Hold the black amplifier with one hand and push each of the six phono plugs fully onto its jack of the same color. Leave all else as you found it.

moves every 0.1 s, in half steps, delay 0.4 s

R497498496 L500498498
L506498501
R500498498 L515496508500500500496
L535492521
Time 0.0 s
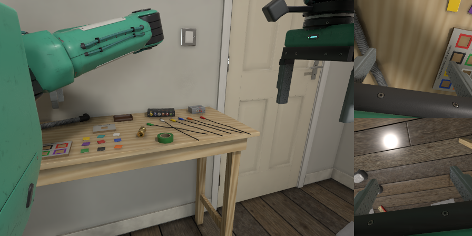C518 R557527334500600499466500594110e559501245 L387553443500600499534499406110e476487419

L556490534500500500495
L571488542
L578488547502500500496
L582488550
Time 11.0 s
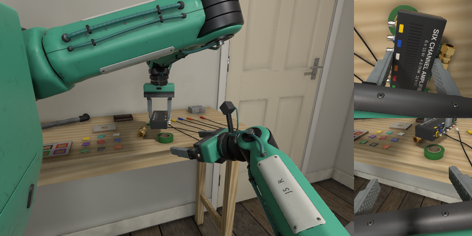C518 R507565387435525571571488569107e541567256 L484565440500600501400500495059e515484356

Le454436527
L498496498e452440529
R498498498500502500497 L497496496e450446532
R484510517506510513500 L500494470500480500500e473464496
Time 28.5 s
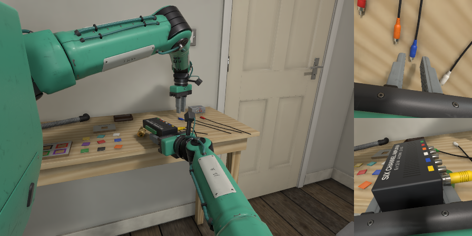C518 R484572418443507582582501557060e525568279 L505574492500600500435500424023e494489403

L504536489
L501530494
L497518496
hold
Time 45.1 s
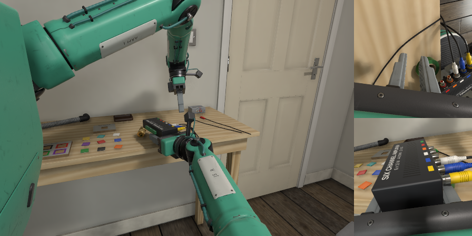C518 R484572418444506582582501557060e525569279 L506563456509593464493465407019e498474389

L528534581524538496500
L524534565520530497500
L514524542514520498500
L507512521508512499500
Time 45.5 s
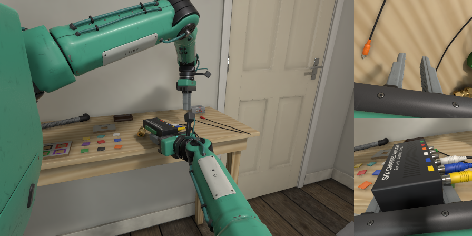C518 R485572418444506582582501557060e525569279 L512567475500599485455486412023e498483396

hold
hold
hold
L500504498502500498500
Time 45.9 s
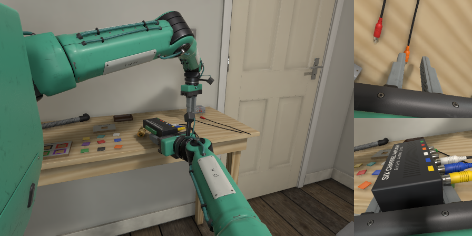C518 R484572418444507582582501557060e525569279 L518574490499600498436498423023e496493403

L498512500502500498497
L496526501
L496534501502498500500
L498536500
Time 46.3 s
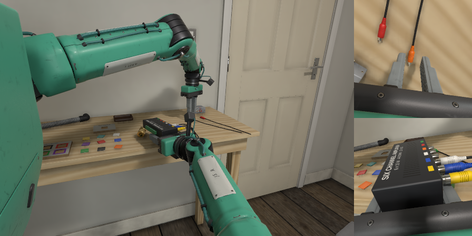C518 R484572418444506582582501557060e525569279 L518574491500600499435499424023e496494403

L498532498e496526511
L497516496e496516511
L497502496e495508507
hold
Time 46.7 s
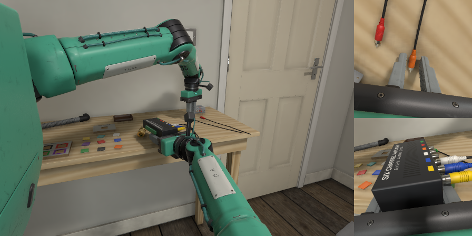C518 R484572418444507582582501557060e525569279 L518581492500600500435500424020e496497404

L497500496500500500480
hold
hold
hold
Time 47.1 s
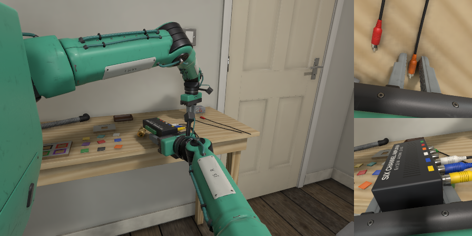C518 R484572418444506582582501557060e525569279 L518584492501600501435501424020e496499405

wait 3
L497488492498496500500
L494472485494490501500
L489448467490482500500
L484434448486474500500
L479444430478462503500
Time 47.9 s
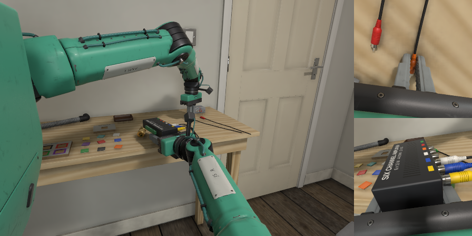C518 R484572418444506582582501557060e525569279 L518584492501600501435501424009e496499405

L476462421470448504500
L473476413466442503500
L472480407466442503500
L473478403466444503500e497462482
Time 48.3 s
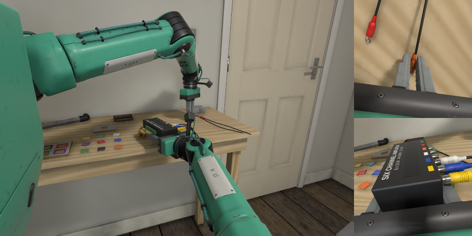C518 R484572418443506582582501557060e525569279 L516575486501600494445495416009e497491401

L473478403466442503500
L474480405466442503500
L476480407464444503500
R500496498 L476480409466444501500
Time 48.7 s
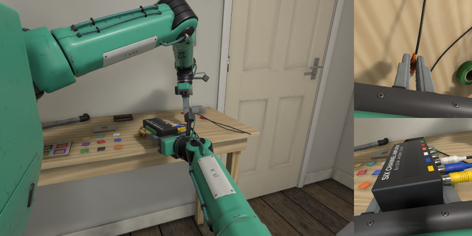C518 R484572418443507582582501557060e525569279 L511570468506596473483474405009e498482396

L477484414468446503500
L479496428478462501500
L484506448488482502500
L489510467e502498498
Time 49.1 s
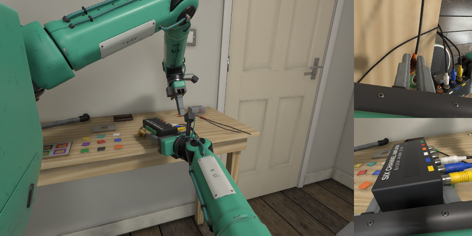C518 R484572418443506582582501557060e525569279 L505566448520587455523451416009e497473390

L493508481
L495504491
hold
hold
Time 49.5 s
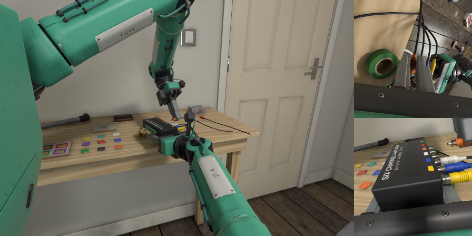C518 R484572418443506582582501557060e525569279 L501565433533579449545439435009e497467385

hold
hold
L502502498499500496500
L502506498499498496500
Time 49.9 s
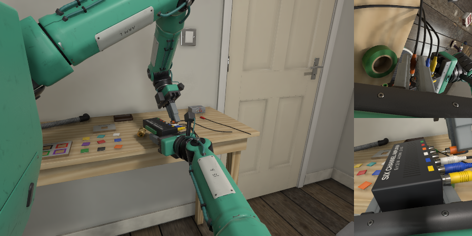C518 R484572418443506582582501557060e524568279 L500567431533579448545439435009e497467385

L495504497
L491500493502498498500
L489496492
R500496498 L486496490500500500500
R507496503500502500500 L486498488500502500500
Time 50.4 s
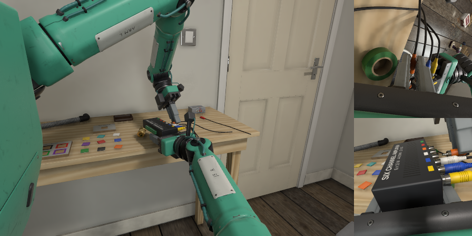C518 R485572418444507582582501557060e524568279 L501568431534578448545438436009e497467386

R511496506500506500500 L484498486500504500500
R513496506500508500500 L486498488
R517496508 L486498488
R517498506500508502500 L488500488498498502500
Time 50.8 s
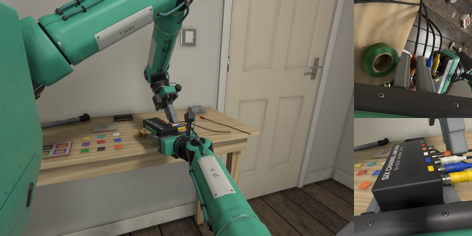C518 R485572418443507582582501557060e524568279 L498568429535578449544438435009e496467386

L488500490498496502500
L488500488
L488500490496502503500
R508496501498504502500 L491500491
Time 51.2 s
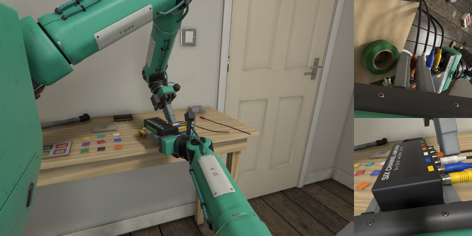C518 R485572419444507583583500556060e524568280 L497568429536578449543438434009e496466386

R501496496498500502500 L495500493
R499496494500500502500 L497500494
R497496494500500500500 L502498498
L502498500
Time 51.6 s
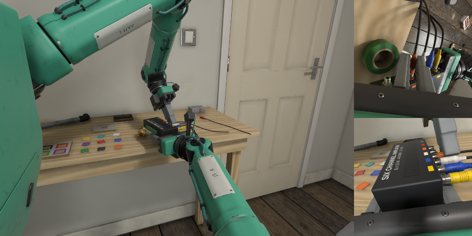C518 R485572419444506583583500556060e524569280 L497568428537578450544438435009e496466385

hold
R495496497502498500500
hold
hold
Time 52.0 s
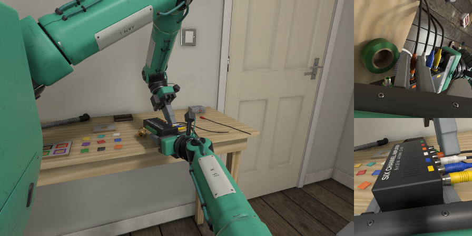C518 R485572418444507582583501556060e525568279 L497568428535578448544437436009e496466386

L500498498502500500510
L500498498502500500505
hold
L500496498500500500500
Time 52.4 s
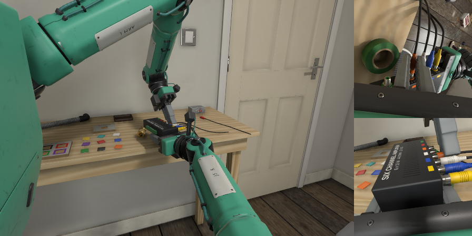C518 R485572418444507582583501556060e524568280 L497568428535578448544437436009e496466386

hold
L496490503
L493480509
L493464523504506499500
L499456536510516499503
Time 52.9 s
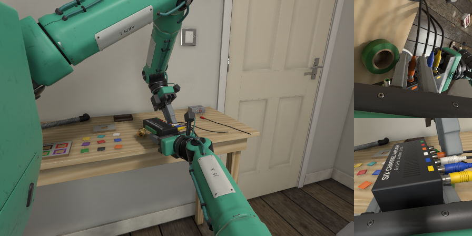C518 R484572418443507582582501557060e524568280 L497568428535578449544438435014e496466385

L521472558520536497500
L542496579530552498500e507530517
L554510589536560497500
L556510591538562494504
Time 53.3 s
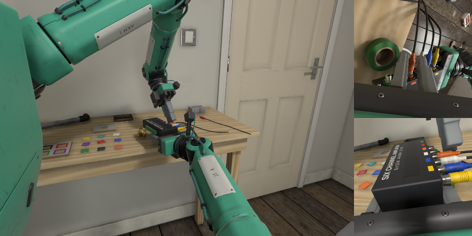C518 R484572418443507582582501557060e524568280 L496564431534579449543438434014e495465386

L556508589538562494500
L554508589538562494500
L554510591538562494500
L556512591538562494500
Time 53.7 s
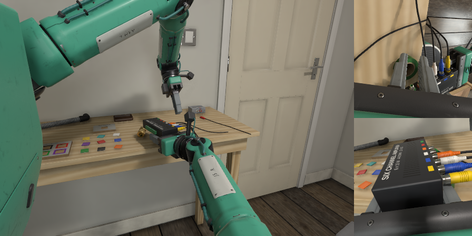C518 R485572418443507582582501557060e525568280 L504562447519588456515453413017e496469388

L556518589536556495500
L555522585532550495503
L553530581528544496500
L549536573523538494500
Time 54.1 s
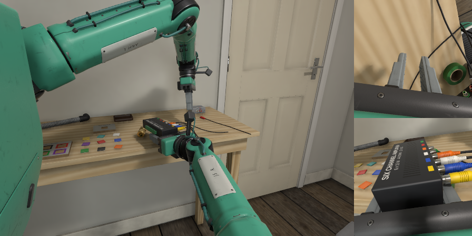C518 R484572418443507582582501557060e525568279 L516564468506597475471478407021e498480393

L536530553518528495500
L521518533512516496500
L510504513508508497500
hold
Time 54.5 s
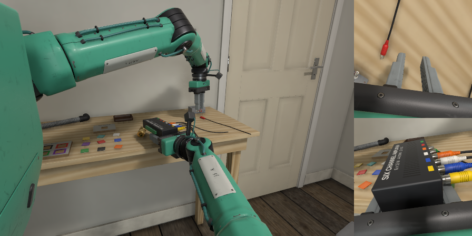C518 R485572418443507582582501557060e525568279 L528569487503600496437499423024e497493402

L499496496
hold
hold
L497498496
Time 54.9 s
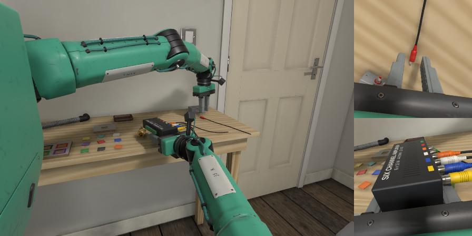C518 R484572418443507582582501557060e525568279 L534574496505600504426507433024e493502408

hold
hold
L497504496
L495512497500502500496
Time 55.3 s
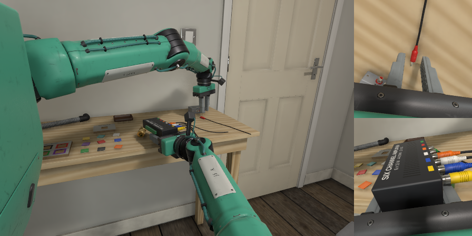C518 R484572418443507582582501557060e525568279 L534574496506600505426508433024e493502408

L496526499500506500500
L496534499500506500500
L495536497500504500500
L495532495
L497516496
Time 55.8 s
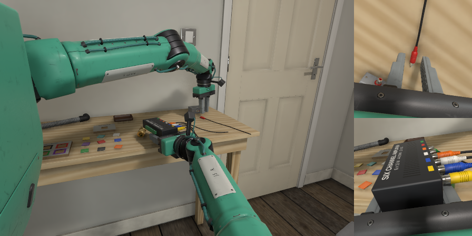C518 R484572418443507582582501557060e525568279 L534576496506600505426507433020e493503408

L497504496500500500500
L497504496500500500480
hold
hold
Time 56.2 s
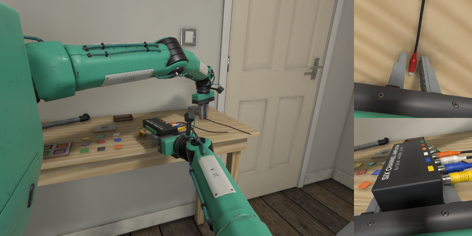C518 R484572418443507582582501557060e525568279 L534584496506600505424507436020e493508410

L500504498500500500500
hold
hold
hold
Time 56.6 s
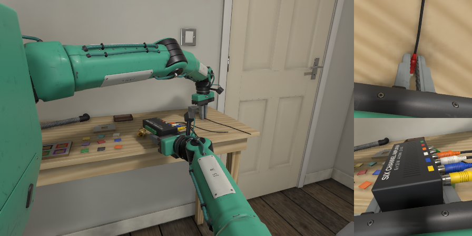C518 R484572418443507582582501557060e525568280 L533584496505600505424507436009e493509410

hold
L497492492498496498500
L492476485496490499500
L481450470492482501500e508452487
R497494494 L471432454486474504500
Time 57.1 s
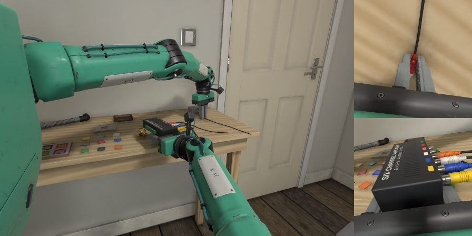C518 R484572418443507582582501557060e525568280 L533584496505600504424506436009e492509410

L461442441479462505500
L456462434470450504500
L453478426468446505500
L450480421467444507500
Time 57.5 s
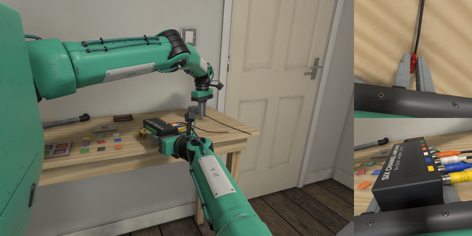C518 R485572418443507582582501557060e525568280 L531578492505600500430503428009e494503408

L449480417467444507500
L449480417466444505500
L449480419466444505500
L449480419467446507500e492460487
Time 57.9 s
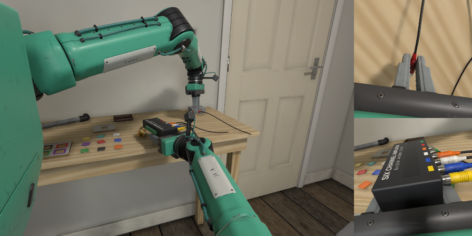C518 R484572418443507582582501557060e525568279 L522571478506598481460484410009e496490402

L449482419467446507500e488460488
L452482420468444505500
L454482424468444505500
L457484428468448505500
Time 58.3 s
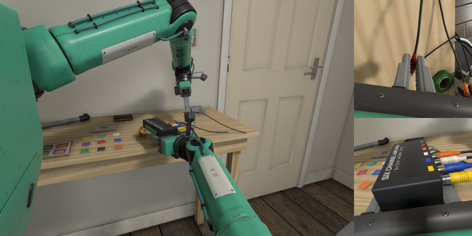C518 R484572418443507582582501557060e525568279 L511567460514591461500461408009e497480396

L467496440478466503500
L477508457
L488512472498498502500
L493508481
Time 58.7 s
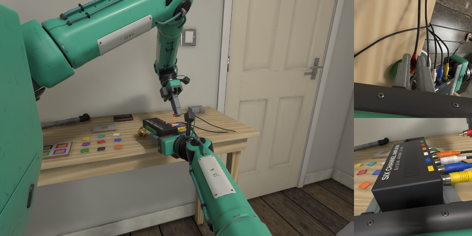C518 R484572418443507582582501557060e525569279 L501564444530581450537442427009e494471392

hold
hold
hold
L498498498
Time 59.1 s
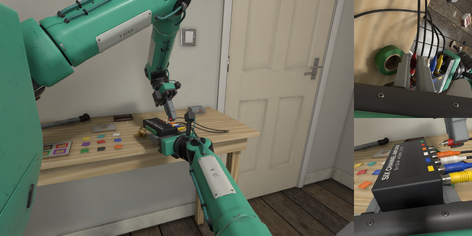C518 R485572418443507582582501557060e525569279 L497566436534578448545438436009e494468390

hold
L498498498
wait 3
L501504496500498498500
L503508493
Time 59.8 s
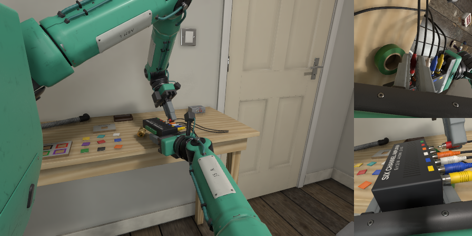C518 R484572418443507582582501557060e525569279 L497567435534579448545438435009e495468390

L499506492500498498500
L493500491
L488496490
R502496498500502500500 L486496490
R509496503500506500500 L484496488500502500500e497496505
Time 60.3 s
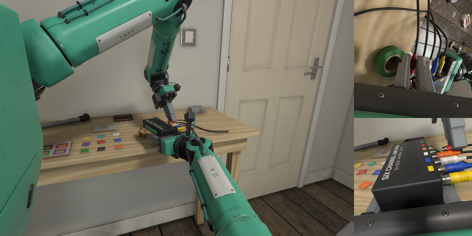C518 R485572418443507582582501557060e525569279 L497568435535578448545437436009e495469390

R513496506502508500500 L484498488500504500500e495496505
R515496508502510502500 L484498488
R520496509500512502500 L486500488
R519496507 L486500488498498502500
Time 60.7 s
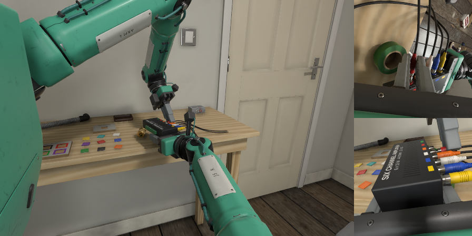C518 R485572418443507582582501557060e525568279 L495568433535578448545437436009e494468390

L488500488498496502500
L488500488498500502500
R517496506
R510498500500506502500 L490500489
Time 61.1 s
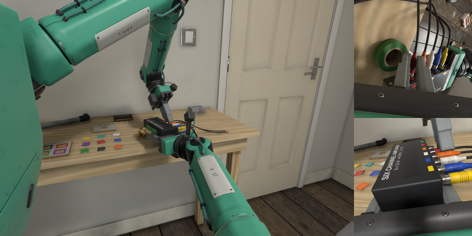C518 R485572419444507583583500556060e524569280 L494568433536578449543437435009e493467390

R501498496500502502500 L493500493
R499496494498500502500 L495500497
R497496494 L500498498498502502500
L502498500
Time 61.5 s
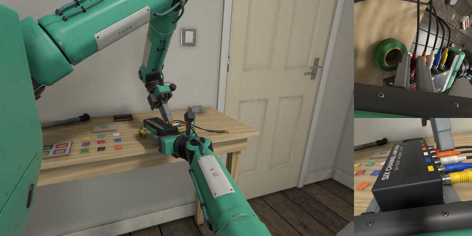C518 R485572419444507583583500556060e524568280 L494568432537578449544437436009e493466390

hold
R497496496502498500500
hold
hold
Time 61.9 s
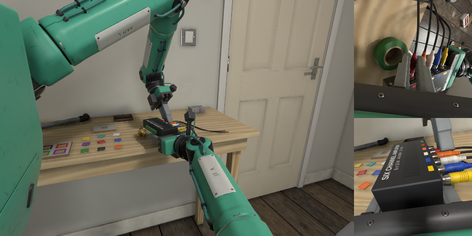C518 R485572418444507582583502556060e525568280 L494568432535578448545437436009e494467390

L500496498502500500510
L500496498502500500505
hold
hold
